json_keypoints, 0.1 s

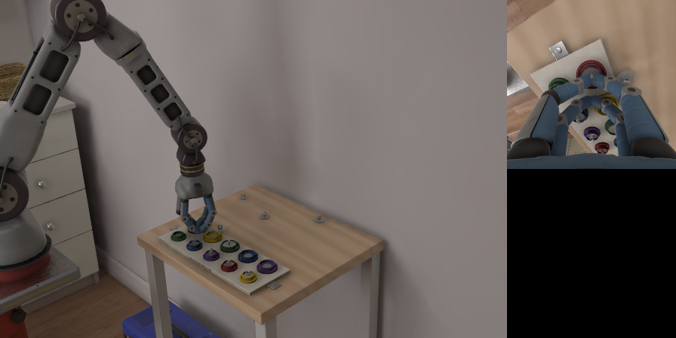R 714 -163 833, 1 0 -100, 92 -39 1, 0, tips 19 -6 145, 18 7 146, -18 5 145, -18 -5 145. Base. Camera -122 -1353 1634, 60 69 -41, 74 -67 -5
{"arm": {"points": [712.6, -162.6, 953.0, 704.6, -158.7, 832.9, 723.0, -166.4, 833.1], "thumb": [18.8, -5.6, 145.3], "index": [18.4, 7.3, 145.6], "middle": [-18.4, 4.6, 145.0], "ring": [-18.4, -4.7, 144.8]}, "base": [0.0, 0.0, 0.000]}

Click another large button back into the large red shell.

{"arm": {"points": [712.8, -162.0, 939.7, 704.4, -158.2, 819.6, 722.9, -166.0, 819.7], "thumb": [19.0, 19.5, 129.5], "index": [18.4, -30.2, 118.5], "middle": [-18.4, -30.6, 118.9], "ring": [-18.4, 30.0, 120.1]}, "base": [-0.2, 0.0, 0.000]}
